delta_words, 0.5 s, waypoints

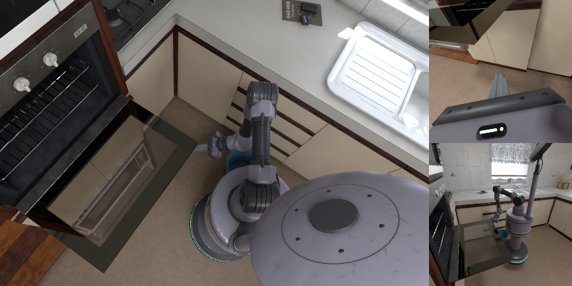R 66 1304 466, -79 62 4, 4 0 100, 0. Camera 1939, 12 93 36, 99 -13 0

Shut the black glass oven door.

R left 41 up 84 near 6 ccw 8 tipleft 2
